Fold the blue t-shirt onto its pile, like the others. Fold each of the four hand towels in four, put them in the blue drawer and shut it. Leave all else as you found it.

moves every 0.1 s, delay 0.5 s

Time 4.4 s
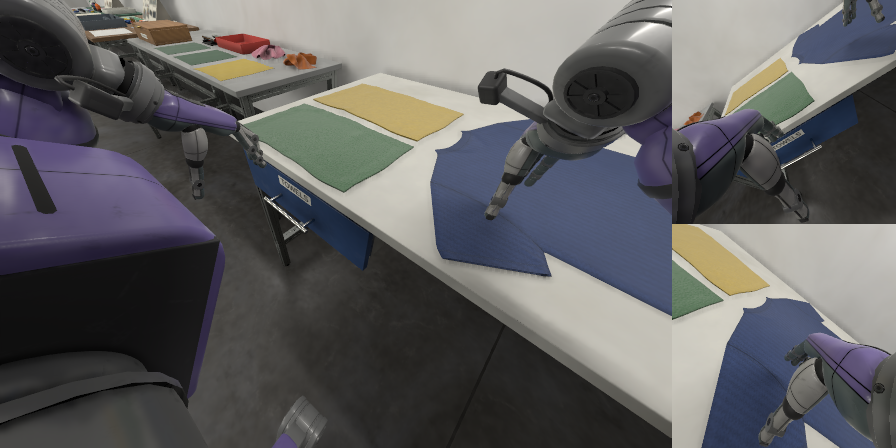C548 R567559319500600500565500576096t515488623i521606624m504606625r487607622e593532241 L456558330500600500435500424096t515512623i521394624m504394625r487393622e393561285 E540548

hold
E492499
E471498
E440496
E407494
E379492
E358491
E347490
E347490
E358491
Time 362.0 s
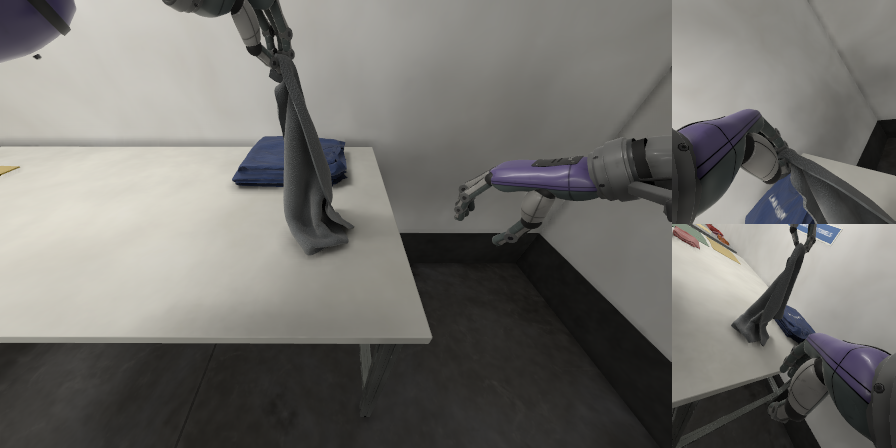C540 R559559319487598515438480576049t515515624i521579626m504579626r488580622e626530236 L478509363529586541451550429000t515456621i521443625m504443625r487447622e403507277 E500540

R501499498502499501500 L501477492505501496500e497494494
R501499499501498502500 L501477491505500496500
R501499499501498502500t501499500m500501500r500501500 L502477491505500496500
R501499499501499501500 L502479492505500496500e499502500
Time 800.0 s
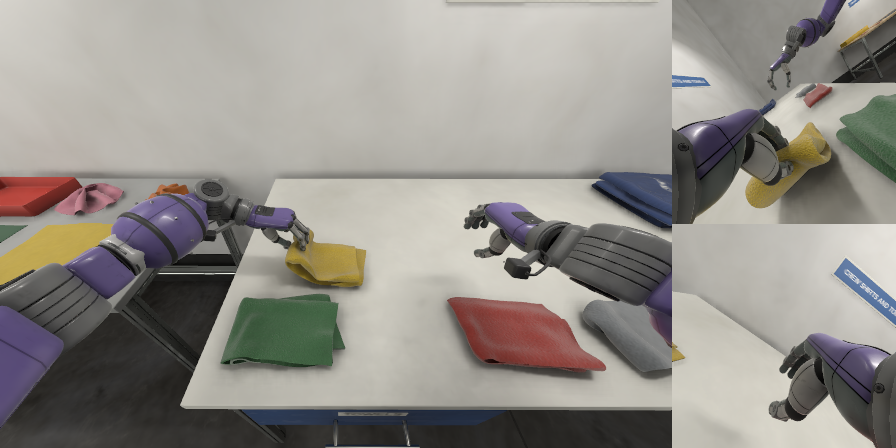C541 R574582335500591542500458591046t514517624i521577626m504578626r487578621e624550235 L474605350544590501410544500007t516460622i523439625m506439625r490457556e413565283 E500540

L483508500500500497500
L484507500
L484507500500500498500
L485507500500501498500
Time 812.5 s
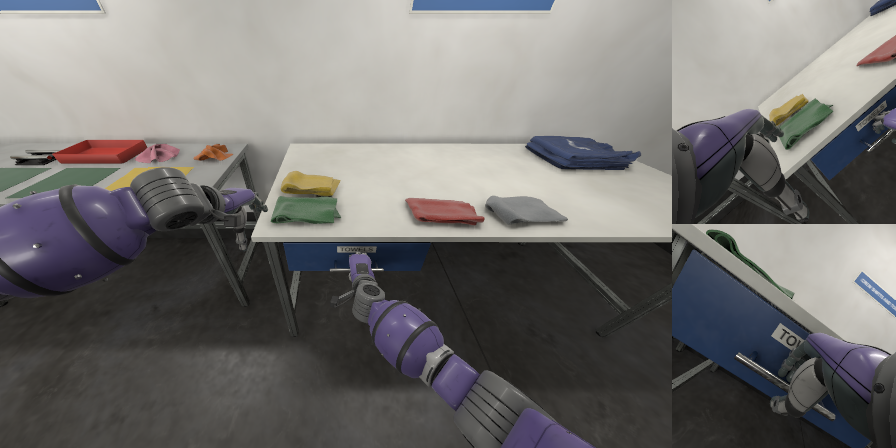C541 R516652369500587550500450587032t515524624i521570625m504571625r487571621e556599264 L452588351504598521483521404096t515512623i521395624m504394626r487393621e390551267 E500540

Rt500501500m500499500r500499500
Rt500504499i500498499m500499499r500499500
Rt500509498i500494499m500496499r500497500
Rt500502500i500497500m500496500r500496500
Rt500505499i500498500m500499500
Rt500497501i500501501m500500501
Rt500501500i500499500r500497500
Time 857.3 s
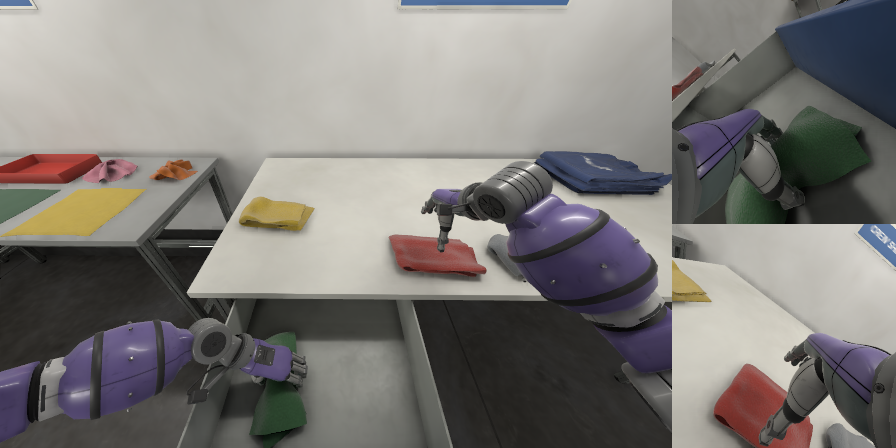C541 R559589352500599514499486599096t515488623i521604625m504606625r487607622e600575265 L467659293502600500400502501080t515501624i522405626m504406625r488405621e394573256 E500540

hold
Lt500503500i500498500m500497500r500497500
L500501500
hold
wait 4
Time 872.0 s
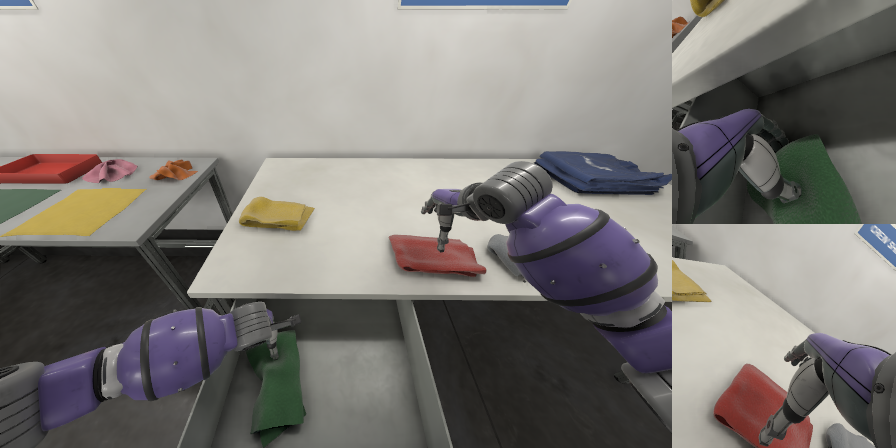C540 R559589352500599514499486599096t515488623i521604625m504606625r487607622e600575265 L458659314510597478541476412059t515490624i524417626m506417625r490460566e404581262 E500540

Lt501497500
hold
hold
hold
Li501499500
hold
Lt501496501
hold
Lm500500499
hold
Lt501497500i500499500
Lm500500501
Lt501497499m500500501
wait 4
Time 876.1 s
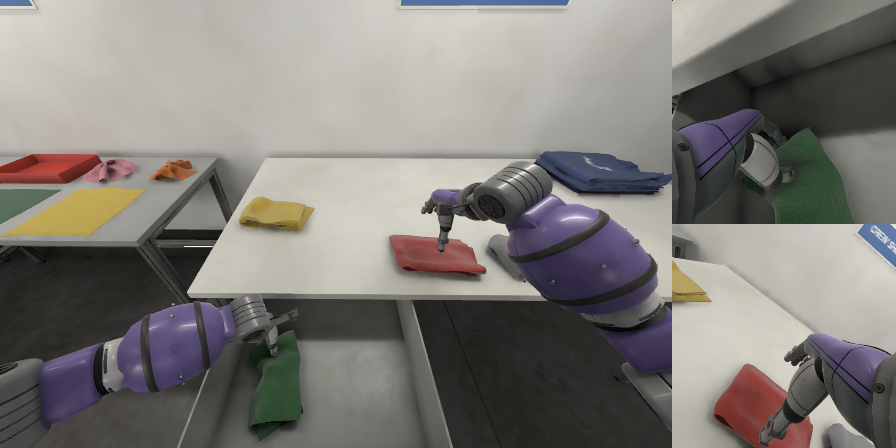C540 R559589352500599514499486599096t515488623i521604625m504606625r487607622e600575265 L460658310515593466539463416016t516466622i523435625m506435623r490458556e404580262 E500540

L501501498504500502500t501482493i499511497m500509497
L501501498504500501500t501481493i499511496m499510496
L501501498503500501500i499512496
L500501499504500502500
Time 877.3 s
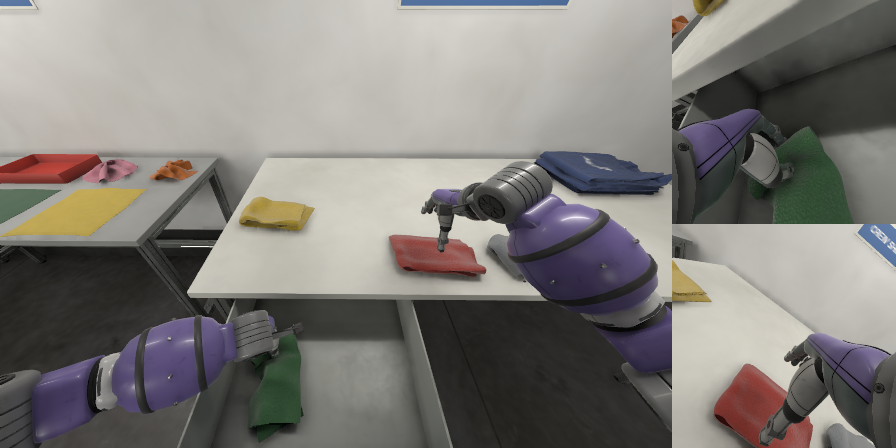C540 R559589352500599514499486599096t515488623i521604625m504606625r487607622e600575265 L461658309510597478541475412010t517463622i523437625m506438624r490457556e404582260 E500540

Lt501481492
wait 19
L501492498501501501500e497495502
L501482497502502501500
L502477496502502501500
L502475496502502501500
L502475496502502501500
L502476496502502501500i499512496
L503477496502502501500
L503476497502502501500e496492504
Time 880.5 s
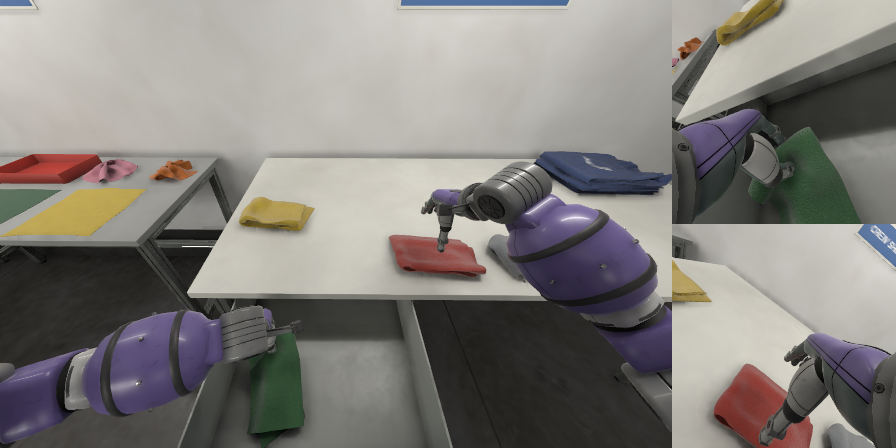C541 R559589352500599514499486599096t515488623i521604625m504606625r487607622e600575265 L462641306507598483537481409010t518463622i524437625m506439624r490457556e399577260 E500540

L508473498503510501500
L507474498503510501500
L508474498503510501500
L508475498503510501500
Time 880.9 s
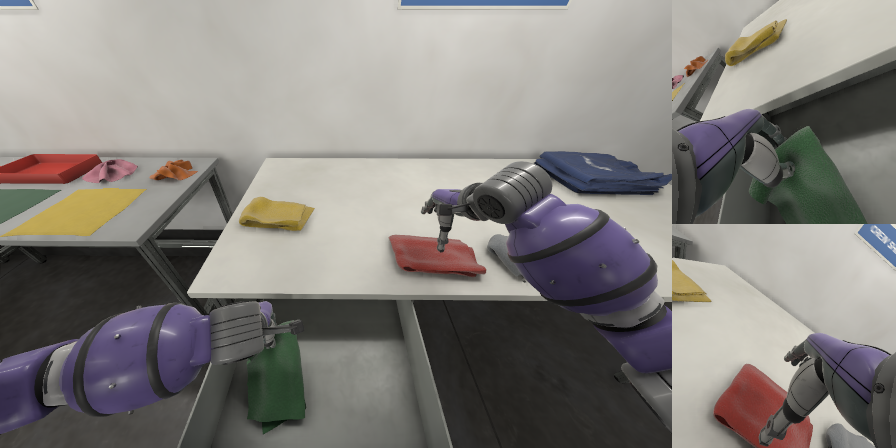C541 R559589352500599514499486599096t515488623i521604625m504606625r487607622e600575265 L464630305504599487528486405009t518462622i524437625m506439624r490457556e398573262 E500540

L508479500503512500500e496488505
L508486501502514499500
L509488501501515499500
L509488500501516499500
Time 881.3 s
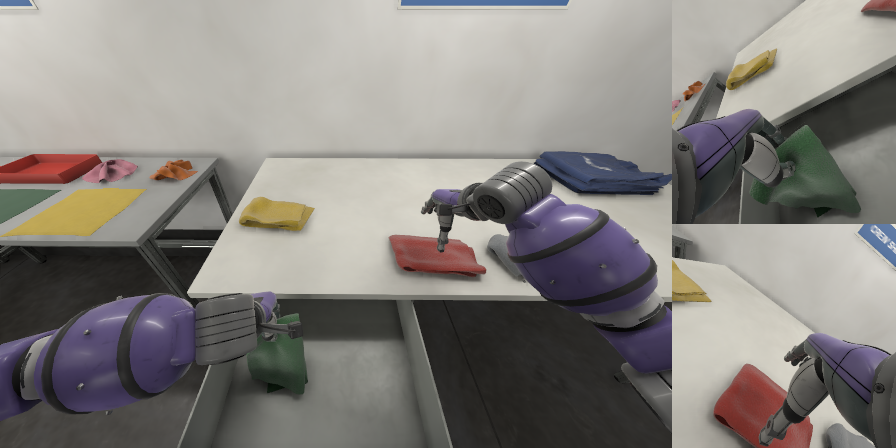C541 R559589352500599514499486599096t515488623i521604625m504606625r487607622e600575265 L467619304501600491514491401009t519462622i524437625m506439624r490457556e397570264 E500540

L508488500501516499500m500509496
L508489501501515500500
L508488501501515500500
L508488501502515499500
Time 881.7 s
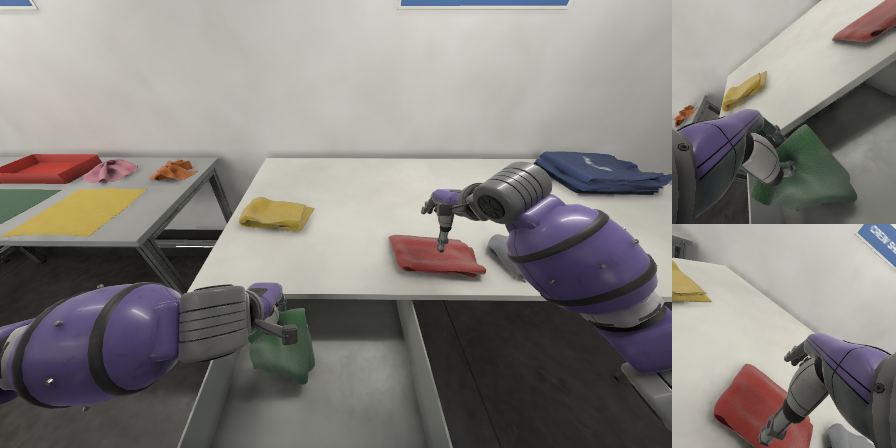C541 R559589352500599514499486599096t515488623i521604625m504606625r487607622e600575265 L471612305500600494494494400009t520462622i524437625m506440624r490457556e395566266 E500540

L508488501502515499500i498513496
L509488501501515499500
L509489500501515499500
L508488501501515499500t496481493e497488503
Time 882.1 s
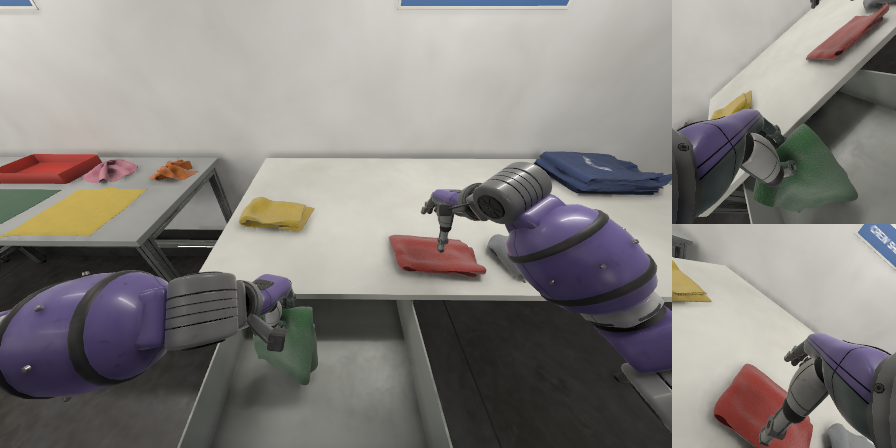C541 R559589352500599514499486599096t515488623i521604625m504606625r487607622e600575265 L474607305499600496472496404008t521462622i524437625m507440624r490457556e394562266 E500540

L508488501501515499500
L507489501501515500500m499508497
L505494500501509500500t495481492m499509496
L502497500i499514496
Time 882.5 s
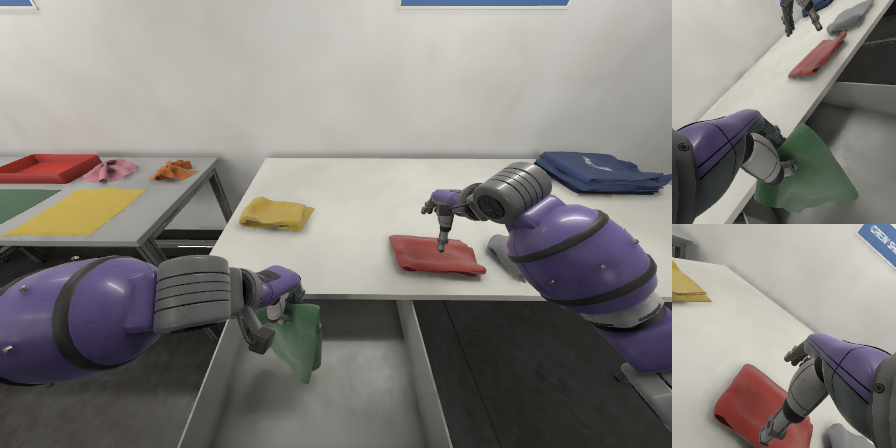C541 R559589352500599514499486599096t515488623i521604625m504606625r487607622e600575264 L478602305499600498451498413008t522462622i523437625m507441624r490457556e393559267 E500540

hold
hold
Lt495480492i499514495
hold
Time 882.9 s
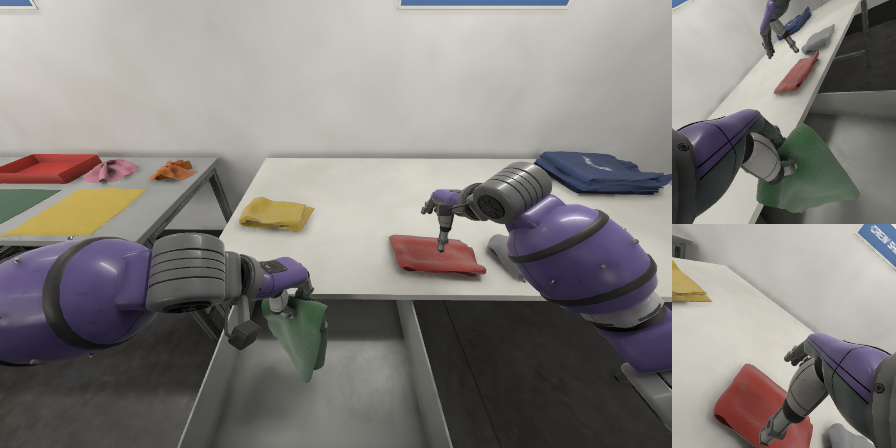C541 R559589352500599514499486599096t515488623i521604625m504606625r487607622e600575265 L481598306499600500436500423007t523461623i523437625m506441624r490457556e392555268 E500540

hold
Li498515495m499509496
hold
hold
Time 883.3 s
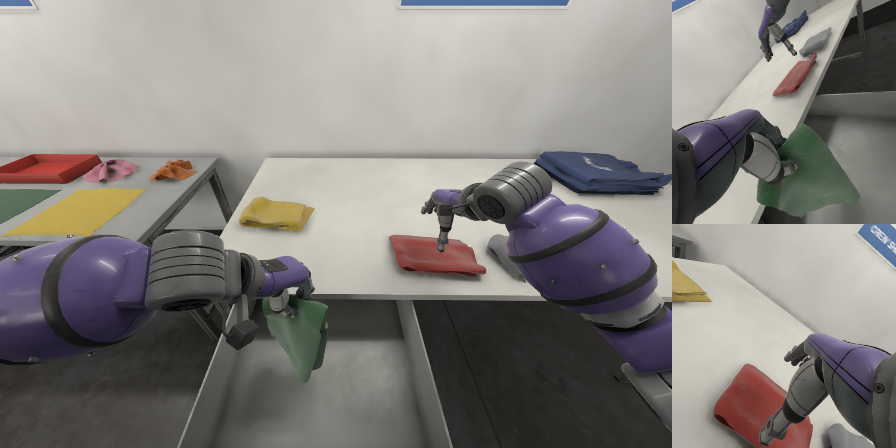C541 R559589352500599514499486599096t515488623i521604625m504606625r487607622e600575265 L481598306499600500436500424007t523462623i523437626m506441624r490457556e392555268 E500540

Li499515495
Lm500509496
hold
Lt496479491
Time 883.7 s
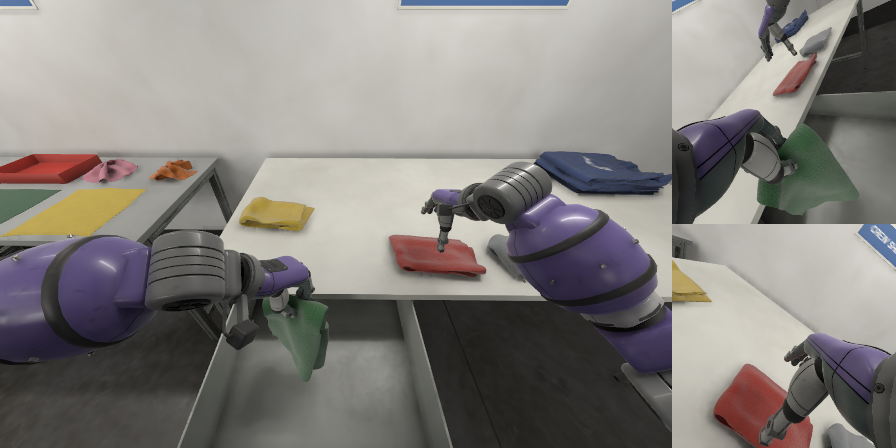C541 R559589352500599514499486599096t515488623i521604625m504606625r487607622e600575265 L481598306499600500436500423007t523462623i523437626m506442624r490457556e392555268 E500540

hold
hold
hold
hold
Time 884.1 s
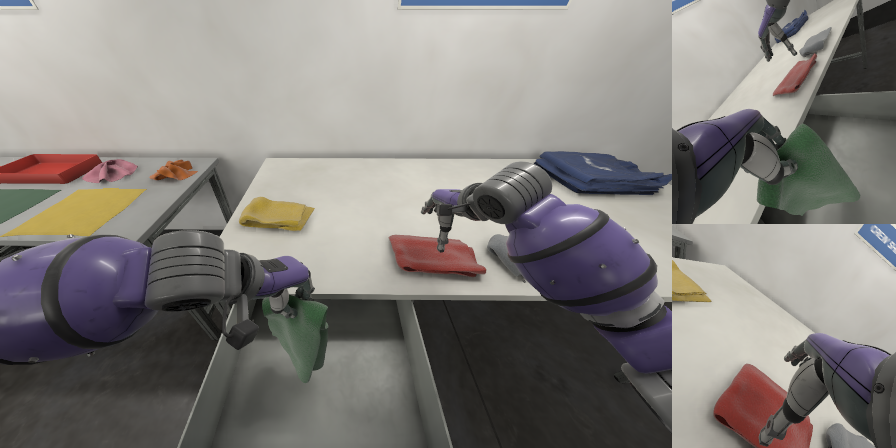C541 R559589352500599514499486599096t515488623i521604625m504606625r487607622e600575265 L481598306499600500436500423007t523462623i523437626m505442624r490457556e392555268 E500540

hold
hold
hold
hold
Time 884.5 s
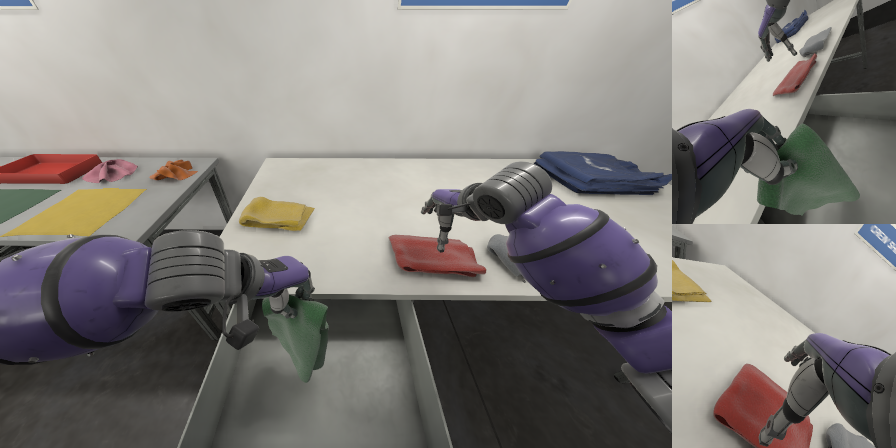C541 R559589352500599514499486599096t515488623i521604625m504606625r487607622e600575265 L481598306499600500436500423007t523462623i523437626m505442624r490457556e392555268 E500540

hold
hold
hold
hold
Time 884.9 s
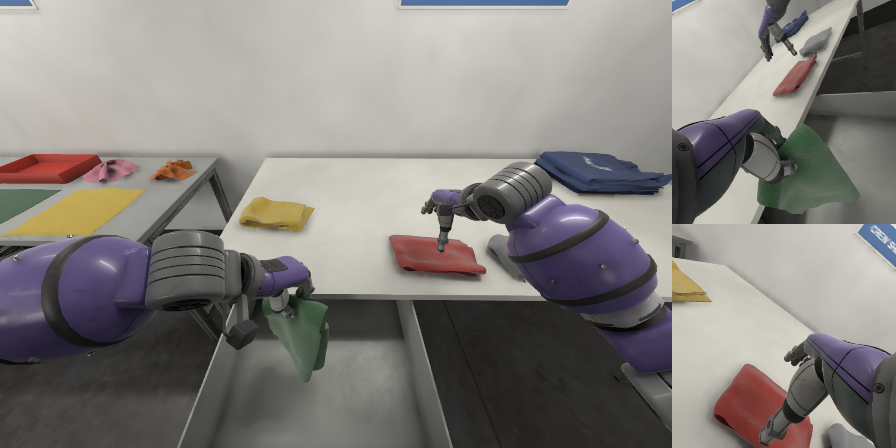C541 R559589352500599514499486599096t515488623i521604625m504606625r487607622e600575265 L481598306499600500436500423007t523462623i523437626m505442624r490457556e392555268 E500540

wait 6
R499500501499493499500t500501501i500501500m500499500r501498500 L493501500500506500500
R497501502498487498500t500503501i500499500m500497500r501497500 L486501500499512500500
R497500503498485497500 L483501501499513501500m500509496
R497500503497484497500t500502501i500497501 L483501501500513501500
R497501503497484498500t501504501i500497501r500498500 L483502500500513501500
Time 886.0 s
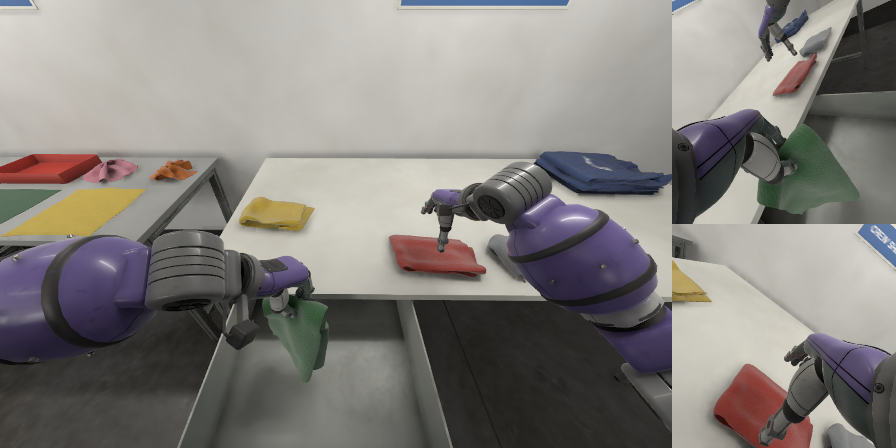C541 R559589352500599514499486599096t515488623i521604625m504606625r487607622e600575265 L481598306499600500436500423007t523462623i523437626m505442624r490457556e392555268 E500540

R497501503498484498500t500508502i500494501m500498500r500496500 L483501500499513500500m500509496
R497501503498484498500t500502500i500498500m500499500 L484501500499513500500
R497500503497484498500t500506501i500498500m500497500r500496500 L483501501500513500500
R496501503497484497500t500499499i500500499r500499500 L483501501500513501500
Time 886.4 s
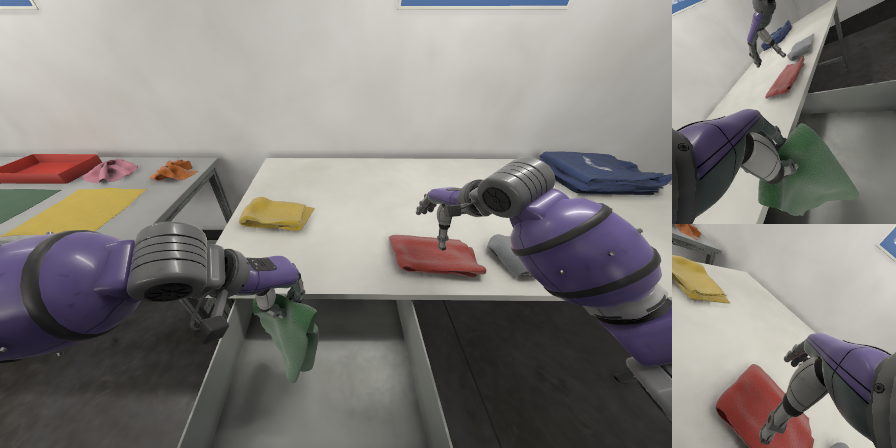C540 R558589352501599512481489598096t515490624i521603625m504603625r488604622e601573265 L476598306498600499425498434007t523462623i523437626m505443624r490457556e388552264 E500540

R496501503498484497500t500501500i500499500m500499500r500497500 L483501501500513501500
R497501503498485498500t500510501i500494501m500496500 L484501500499513501500
R497501503497485498500t500503500i500497500m500495500r500496500 L484501500499514501500
R496501503497484497500t500501499m500495500 L483501500500514501500
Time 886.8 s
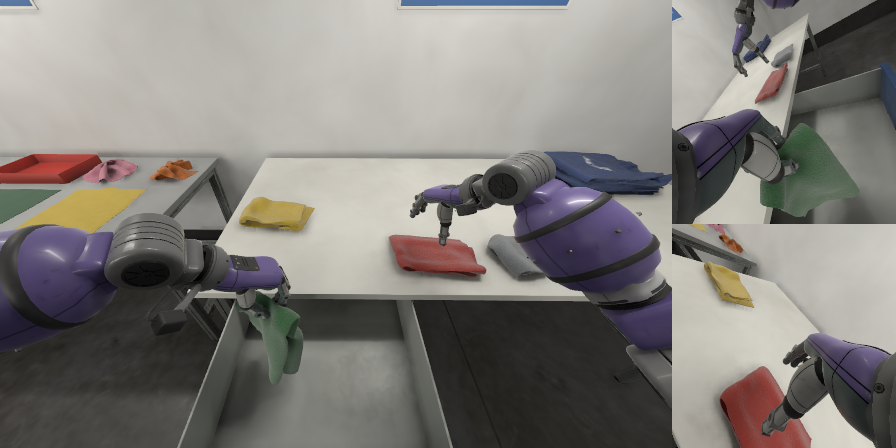C541 R556589354502600507455494589089t515496625i521599626m504602625r488600622e600570269 L467599306498600499412498452006t525462623i523438626m506443624r490457556e383548257 E500540

R496501503497484497500t500501500i500499500m500498500r499497500 L483501500500513501500i499515495
R496500503498484498500t500514500i500493500m500495500 L483501500499513501500
R497501503498484498500t500502500i500497500r500497500 L484501501499513501500
R497501502497484497500t500503500m500498500 L484501501499513501500t493478491m500508496
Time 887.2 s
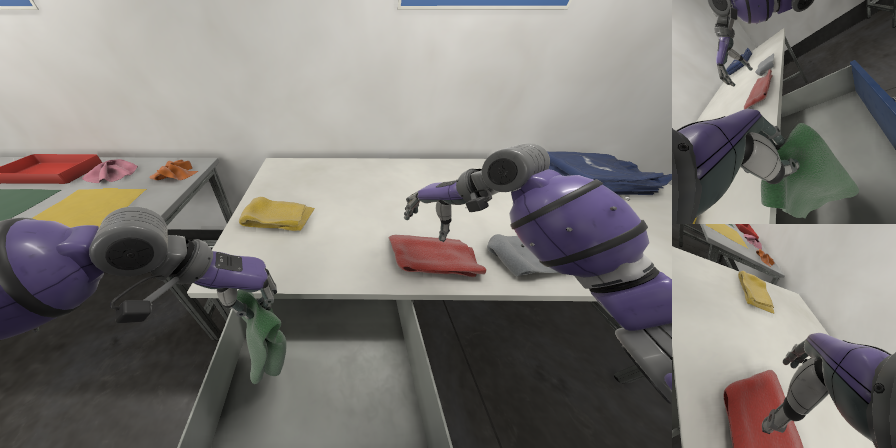C540 R555590355505600504436500576078t515503626i521594626m504598625r488597622e598567273 L460599306496600499405496470006t525462623i523438626m506444624r490457556e382546254 E500540

R496501503497484497500t500495499i500501499m500498500 L484501500500513501500
R496501503498485497500t500500499i500499500m500499500r500498500 L490501500500508500500
R497501503498485497500t500506500i500496500m500497500r500496500 Li498515495
R497500502497484498500t500499500i500499500m500499500
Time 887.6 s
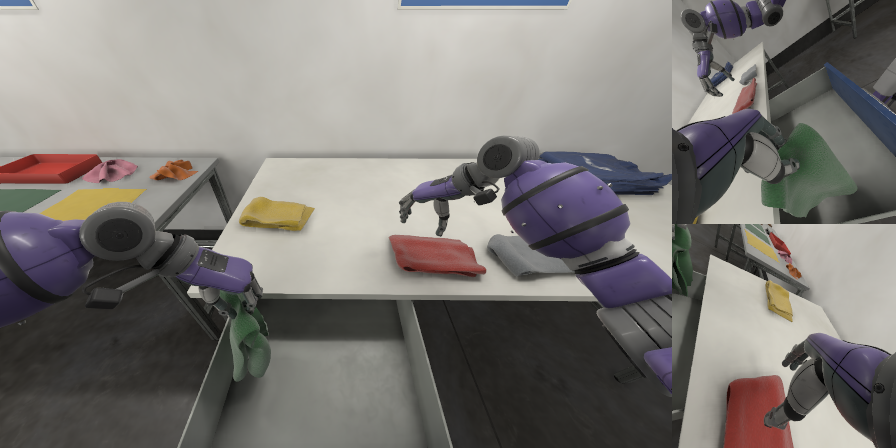C541 R554590356507600503421504561069t515508625i521590626m504593625r487594622e595565277 L454600306495600500401495486005t526462623i524438626m506444624r490457556e381546253 E500540

R497501502497484498500t500506500i500495500m500497500r500496500
R496501503498484497500t500499500i500499500r500498500 Lm499508496
R496500503498485497500t500502500i500498500m500499500r500497500
R496500503497485497500t500510499i500494500m500496500
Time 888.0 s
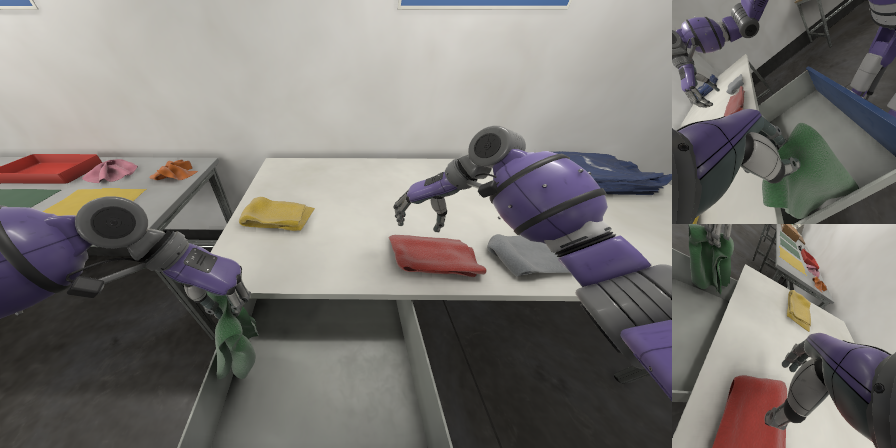C541 R552591357512599501408510538068t515507624i521589626m504591625r488591622e589561283 L449600306495600500400495500005t527461623i524438626m506445624r490457556e381546253 E500540

R497501502497485497500t500499500i500501500m499500500
R497501501499490498500t500506500i500496500m500497500
Rt500495500i500501500m500498500
hold
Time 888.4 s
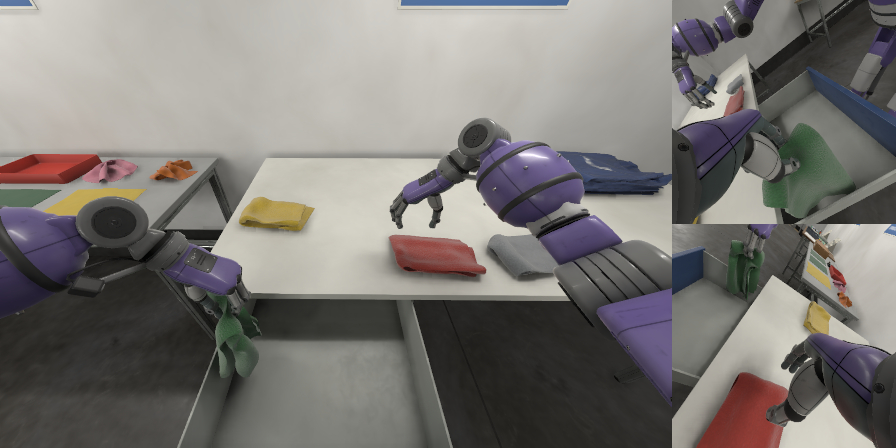C541 R551591358515599500402515515063t515509625i521586626m504588625r488587622e583557289 L449600306495600500400495500005t527462623i523438626m506445624r490457556e381546253 E500540

hold
Ri500501500
Rt500499500
hold
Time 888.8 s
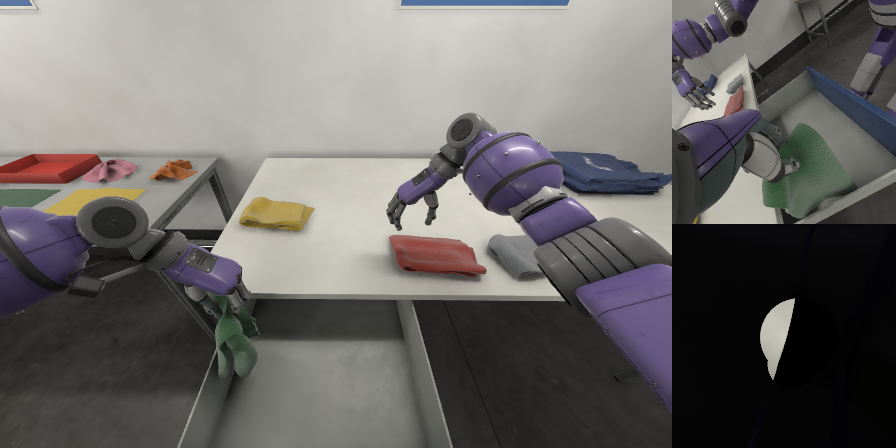C541 R550591359518598500402518500055t515514625i521583626m504585625r488585622e578553292 L449600306495600500400495500005t527462623i523438626m506445624r490457556e381546253 E500540

L508500500
L523501500500501501500e506502514
L534501500
L538500500500500500500
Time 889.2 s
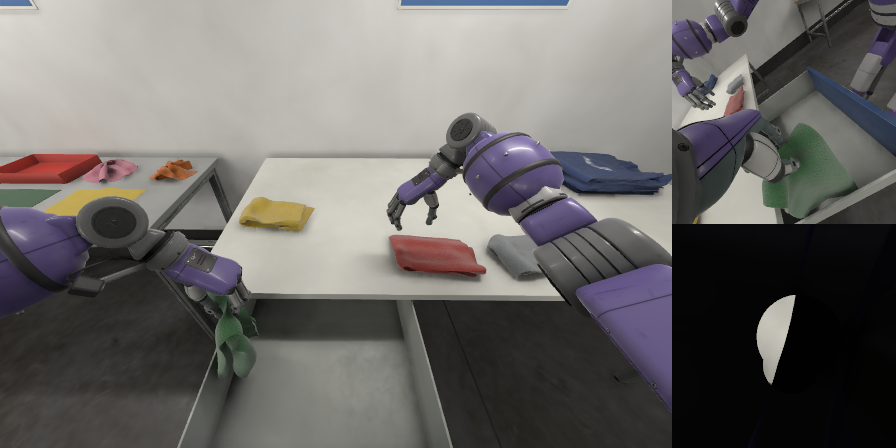C541 R550591359518598500402518500059t515510624i521584626m504584625r488585622e578554292 L449600306495600500400495500005t527462623i523438626m506445624r490457556e381546253 E500540

L537500499
L538500499
L537500500
L537500500
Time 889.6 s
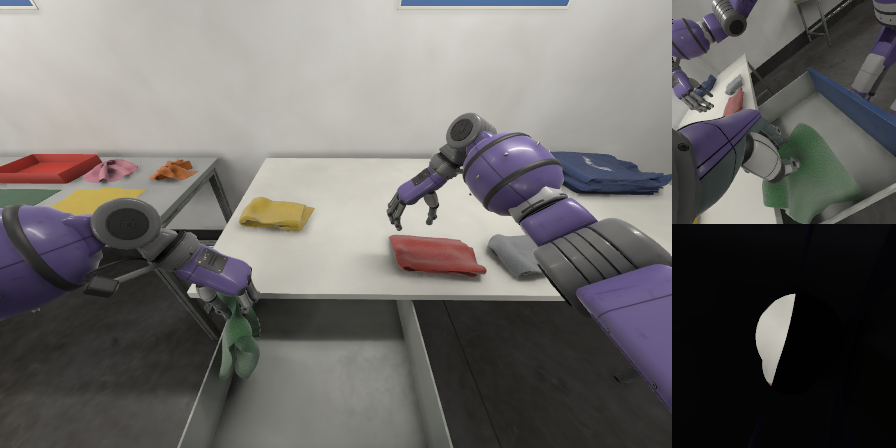C541 R550591359518598500402518500059t515510624i521584626m504584625r488585622e578554292 L457600306494600500400494501005t527462623i523438626m506445624r490457556e384547258 E500540

L537500500e521505524
L538500500e523504524
L537501500e524505523
L537501500
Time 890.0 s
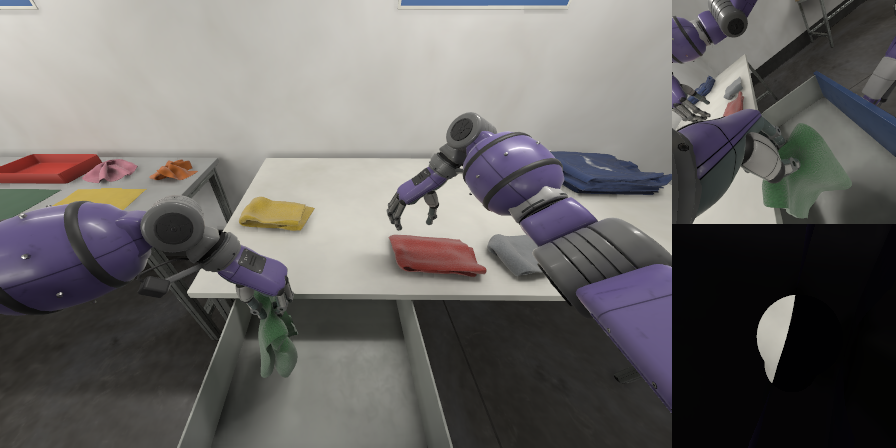C541 R550591359518598500402518500059t515510624i521584626m504584625r488585622e578553292 L473600306494600500400494500005t527462623i523438626m506445624r490457556e391551268 E500540

L536501499
L536500499
L538500500
L538500500
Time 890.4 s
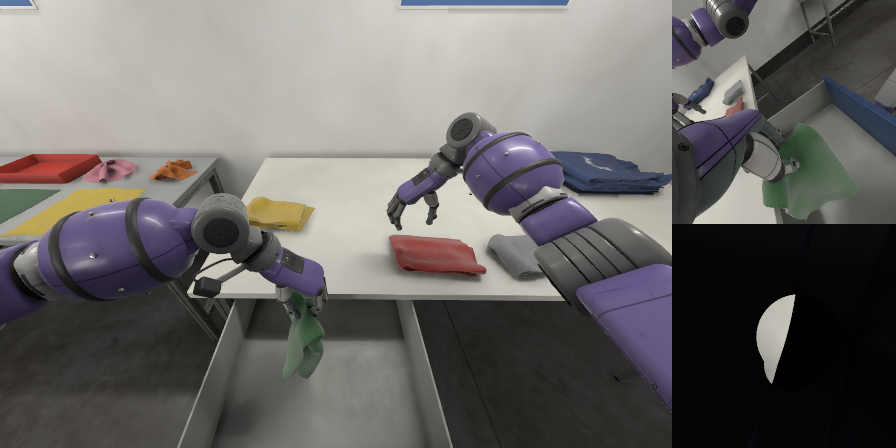C541 R550591359518598500402518500059t515510624i521584626m504584625r488585622e578554292 L487601306494600500400494500005t527462623i523438626m506445624r490457556e398553276 E500540

L536500500
L536501499
L538501500e534500514
L538500500e534498512
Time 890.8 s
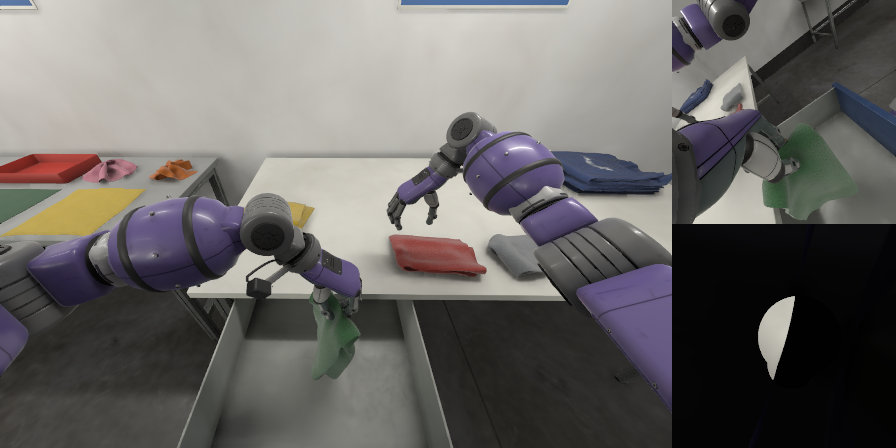C540 R550591359518598500402518500059t515510624i521584626m504584625r488585622e578553292 L505601306494600500400494501005t527462623i523438626m506445624r490457556e413556287 E500540

L537500500
R500500500 L536501499
L527506500
L511515501501500498500
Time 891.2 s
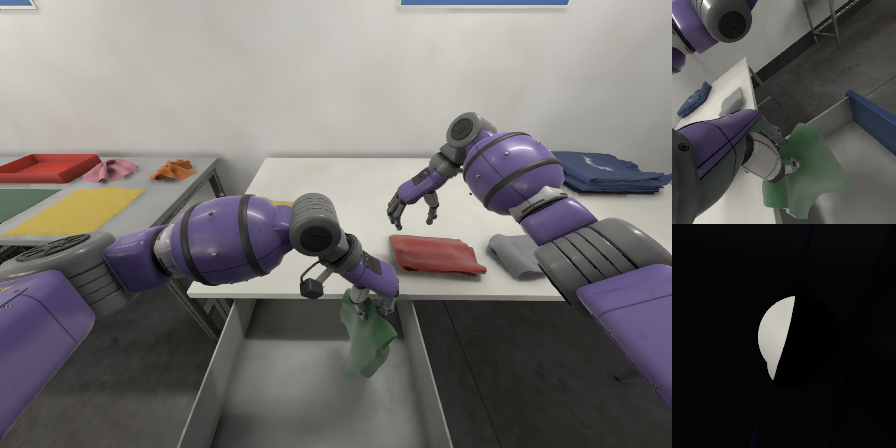C541 R550591359518598500402518500059t515510624i521584626m504584625r488585622e578553292 L521601306494600499400494501005t527462623i523438626m506445624r490457556e427557293 E500540

L498523502500500497500
L493526502500500497500
L494526502500500497500
L495526502
